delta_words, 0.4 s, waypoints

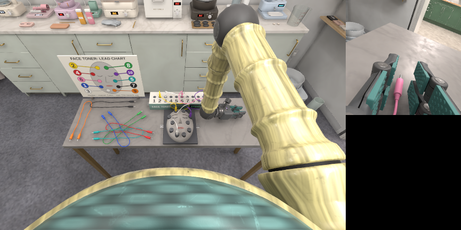R 396 769 596, 91 33 24, 26 -1 -97, 26. Base. Camera 808, 0 80 60, 100 0 0

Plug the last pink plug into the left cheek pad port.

R right 1 down 7 tipaway 0 B500500500
